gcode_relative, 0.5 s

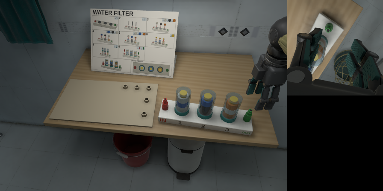R 748 -462 179, 0 0 -100, -91 -42 0, 60. Base. Camera 159 -322 722, 63 29 -72, 36 -93 -6

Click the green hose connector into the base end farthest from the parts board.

G91 G1 X-66.5 Y-15.3 Z47.9 A0.0 B-0.3 C0.0 S59.7
